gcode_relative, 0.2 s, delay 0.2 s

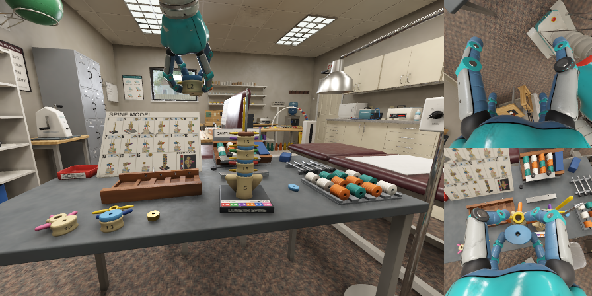R 542 -161 328, 68 -35 -65, -73 -42 -54, 51, tips 0 -26 121, 23 0 120, 0 38 123, -38 0 123. L 361 259 308, 0 0 -100, 0 -100 0, 126, tips 0 73 123, 73 0 123, 0 -73 123, -73 0 123. Base. Head -27 11. Camera 161 -42 248, 88 -44 -19, -45 -89 0

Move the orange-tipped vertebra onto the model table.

T1 G91 G1 X-0.9 Y3.2 Z-48.3 A-0.1 B0.6 C-2.3 S36.0
